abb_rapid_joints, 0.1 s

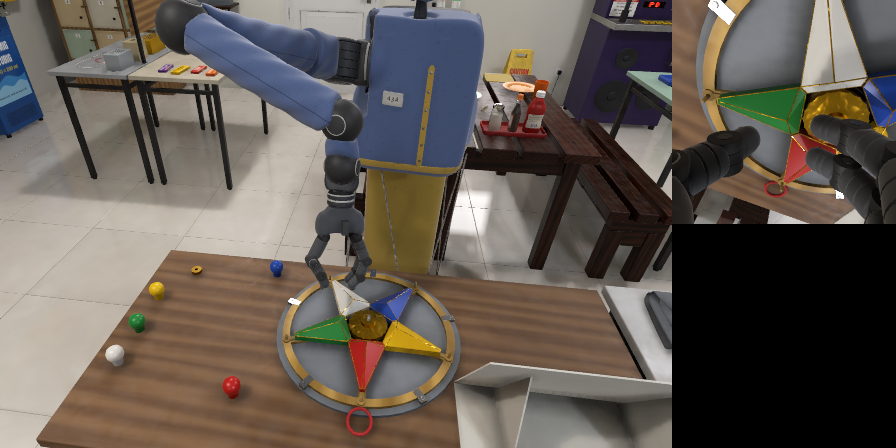R joints 113 30 -116 118 -64 -7 57, 745 -83 148, 31 5 -95, -45 89 -10, 40, tips 0 -32 177, 15 31 178, -15 30 178. Torso joints 636. Base. Camera 1482 83 830, -80 -19 -57, -24 97 1
MoveAbsJ [112.7,30.2,-116.1,117.6,-64.1,-7.1,57.2], vmax, fine, tool0;
g_MoveTo 39.7;
Set_thumb [0.0,-31.7,176.7];
Set_index [15.2,31.1,178.0];
Set_middle [-15.2,30.0,178.1];
Set_torso [635.8];
Set_base [0.0,0.0,0.0];

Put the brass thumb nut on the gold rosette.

MoveAbsJ [115.6,36.9,-118.7,123.7,-63.4,-12.8,46.5], vmax, fine, tool0;
g_MoveTo 39.8;
Set_thumb [0.0,-31.8,176.6];
Set_index [15.2,31.3,177.9];
Set_middle [-15.2,29.3,178.0];
